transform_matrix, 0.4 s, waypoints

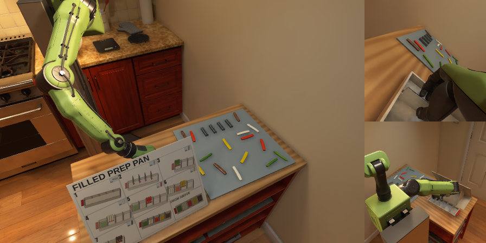R 209 -580 46, 10 -12 -99, 98 16 8, 20, tips 15 29 124, 23 64 125, 7 65 125, -10 40 66. Base. Camera 199 -1145 830, 20 69 -69, 96 -29 -1
matrix: -0.151 0.984 0.097 0.209 0.980 0.162 -0.119 -0.580 -0.133 0.077 -0.988 0.046; gripper: 0.020; thumb: 0.015 0.029 0.124; index: 0.023 0.064 0.125; middle: 0.007 0.065 0.125; ring: -0.010 0.040 0.066
base: 0.000 0.000 0.000

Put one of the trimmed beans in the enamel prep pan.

matrix: -0.152 0.984 0.094 0.209 0.980 0.163 -0.114 -0.580 -0.127 0.075 -0.989 0.119; gripper: 0.021
base: 0.000 0.000 -0.001
